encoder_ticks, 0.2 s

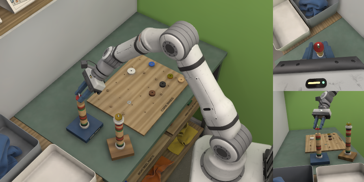R joints 28 33 104 67 42 65, 658 -158 1028, 57 40 -72, 57 -82 0, 30. Torso joints 546. Base. Camera 242 740 2175, 13 -64 -76, -98 -20 0
2363,2422,3227,2813,2526,2790,30,546,0,0,2048

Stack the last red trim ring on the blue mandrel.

2363,2444,3235,2844,2515,2748,0,546,0,0,2048
